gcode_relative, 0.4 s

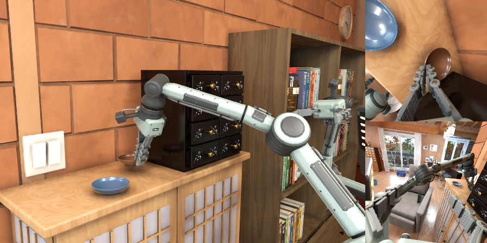R 331 -10 178, 2 99 -13, 99 -4 -11, 116. L 715 296 50, 42 -10 -90, 87 -21 44, 3. Camera 40 858 303, 66 -73 -16, -74 -67 1

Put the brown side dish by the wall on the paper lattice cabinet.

T1 G91 G1 X34.1 Y28.1 Z-18.9 A-0.5 B-0.1 C-5.6 S99.0
T2 G91 G1 X43.1 Y11.4 Z-4.6 A-0.8 B-5.3 C3.2 S0.2
